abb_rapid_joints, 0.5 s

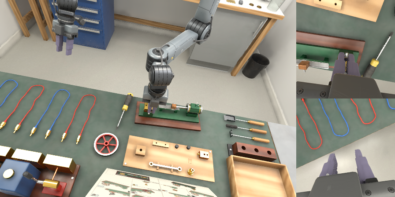R joints -25 11 9 124 -44 -69 45, 357 -280 201, 42 0 -91, 0 -100 0, 40. L joints 3 2 -20 91 51 -94 -14, 421 196 129, 0 0 -100, 30 -96 0, 8. Torso joints 786. Base. Camera 858 271 768, -60 -14 -79, -38 92 13
T_ROB_R: MoveAbsJ [-25.1,11.1,9.4,124.0,-44.0,-68.9,44.6], vmax, fine, tool0;
T_ROB_R: g_MoveTo 39.9;
T_ROB_L: MoveAbsJ [2.7,2.4,-19.9,90.9,50.8,-93.8,-13.8], vmax, fine, tool0;
T_ROB_L: g_MoveTo 7.7;
Set_torso [785.5];
Set_base [0.0,0.0,0.0];

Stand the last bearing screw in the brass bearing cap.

T_ROB_R: MoveAbsJ [-25.2,11.3,9.2,123.9,-43.7,-68.9,44.6], vmax, fine, tool0;
T_ROB_L: MoveAbsJ [1.4,3.7,-29.6,91.9,68.1,-94.3,24.0], vmax, fine, tool0;
T_ROB_L: g_MoveTo 0.0;
Set_base [-0.1,0.0,0.0];
